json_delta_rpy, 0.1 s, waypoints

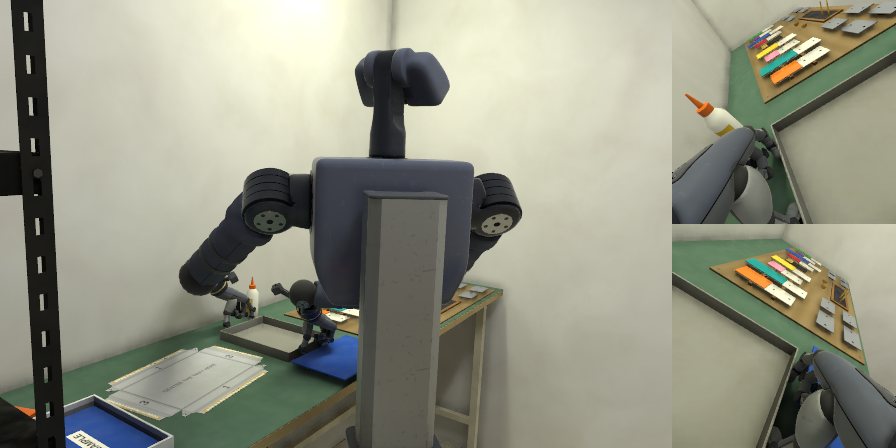R 441 110 13, 11 12 -99, 76 -65 0, 39, tips 15 9 115, 15 84 117, 6 43 75, -10 40 66, -22 39 60. L 623 318 16, -11 -13 -99, -75 67 0, 39, tips 15 -9 115, 15 -84 116, 6 -43 75, -10 -40 67, -22 -39 60. Base. Camera -983 212 583, 98 -11 -15, -11 -99 3

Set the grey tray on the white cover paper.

{"right": {"position": {"x": 1.8, "y": 1.4, "z": 0.3}, "rotation": {"roll": 0.7, "pitch": 0.1, "yaw": 0.0}, "grip": 0.42, "thumb": {"thumb_x": 0.5, "thumb_y": -0.3, "thumb_z": 0.0}, "index": {"index_x": 0.1, "index_y": 0.5, "index_z": 0.9}, "middle": {"middle_x": 0.1, "middle_y": 0.0, "middle_z": 0.1}, "ring": {"ring_x": -0.4, "ring_y": 0.3, "ring_z": 0.8}, "little": {"little_x": 0.2, "little_y": 0.0, "little_z": -0.1}}, "left": {"position": {"x": -2.8, "y": -1.6, "z": -1.5}, "rotation": {"roll": -0.1, "pitch": 0.1, "yaw": 0.0}, "thumb": {"thumb_x": 0.0, "thumb_y": 0.6, "thumb_z": 0.4}, "index": {"index_x": 0.1, "index_y": -0.2, "index_z": 0.8}, "middle": {"middle_x": 0.0, "middle_y": 0.0, "middle_z": -0.1}, "ring": {"ring_x": 0.0, "ring_y": 0.0, "ring_z": 0.6}, "little": {"little_x": 0.4, "little_y": 0.0, "little_z": 0.3}}}
